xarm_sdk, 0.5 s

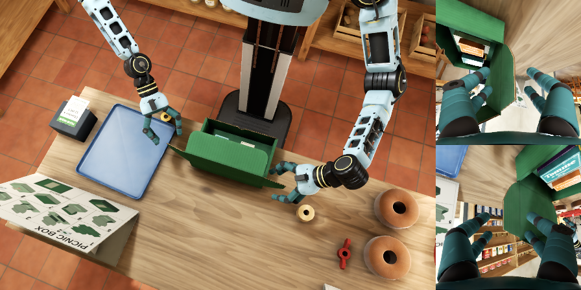R 486 -174 1072, 57 55 -61, -66 75 6, 58, tips 18 -37 131, 19 37 131, -19 37 131, -19 -37 131. L 514 194 1047, 21 -65 -73, 92 39 -8, 58, tips 19 37 131, 19 -37 131, -19 -37 131, -19 37 131. Base. Camera 762 126 1960, -31 -15 -94, -35 94 -3
right.set_servo_cartesian([485.7, -174.5, 1072.5, 174.4, 52.2, -143.0])
right.set_gripper_position(441)
right.move_thumb(18.5, -37.1, 131.2)
right.move_index(18.6, 37.1, 131.2)
right.move_middle(-18.6, 37.4, 130.8)
right.move_ring(-18.6, -36.9, 131.0)
left.set_servo_cartesian([514.0, 193.6, 1047.3, -173.4, 42.8, 117.4])
left.set_gripper_position(438)
left.move_thumb(18.6, 36.8, 130.8)
left.move_index(18.6, -36.9, 130.6)
left.move_middle(-18.6, -36.5, 130.8)
left.move_ring(-18.6, 36.7, 130.8)
base.move(0.0, 0.0, 0.0)

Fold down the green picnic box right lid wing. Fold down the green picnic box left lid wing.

right.set_servo_cartesian([487.4, -170.8, 1069.2, 173.9, 52.8, -145.1])
right.set_gripper_position(443)
right.move_thumb(18.5, -36.6, 131.2)
right.move_index(18.6, 37.3, 131.2)
right.move_middle(-18.6, 37.9, 131.0)
right.move_ring(-18.6, -36.7, 131.0)
left.set_servo_cartesian([515.0, 191.8, 1045.3, -173.5, 42.7, 117.4])
left.move_thumb(18.6, 37.3, 130.8)
left.move_index(18.6, -37.2, 130.7)
left.move_middle(-18.6, -36.8, 130.8)
left.move_ring(-18.6, 37.1, 130.8)
base.move(0.1, -0.2, 0.0)
